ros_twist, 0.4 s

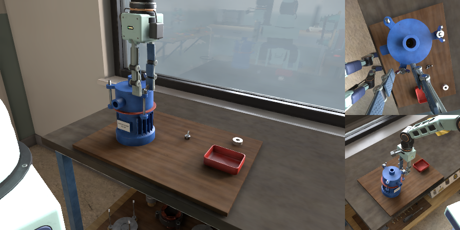R 448 234 213, 0 1 -100, 97 25 1, 47. Base. Camera 58 -273 423, 64 64 -42, 72 -69 4

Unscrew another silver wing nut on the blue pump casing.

twist: {linear: {x: 0.000, y: -0.001, z: 0.000}, angular: {x: 0.00, y: 0.00, z: -2.14}}
gripper: {position: 0.023}
cmd_vel: {linear: {x: 0.000, y: 0.000}, angular: {z: 0.000}}
